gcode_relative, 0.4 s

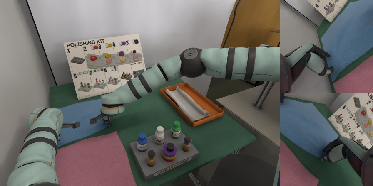R 628 0 13, 0 0 -100, 93 -38 0, 0, tips 15 37 102, 18 49 105, 3 44 105. L 707 183 24, 8 7 -99, -95 30 -5, 34, tips 11 -16 103, 20 -63 109, 1 -63 105. Base. Camera 181 281 532, 54 -61 -58, -75 -67 0

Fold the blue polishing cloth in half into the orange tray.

T2 G91 G1 X-1.2 Y0.2 Z-2.7 A0.0 B0.0 C0.0 S44.4
T2 M100 (thumb) 0.8 -0.5 1.0
T2 M100 (index) -1.2 -2.0 -0.5
T2 M100 (middle) 0.2 -1.0 1.0
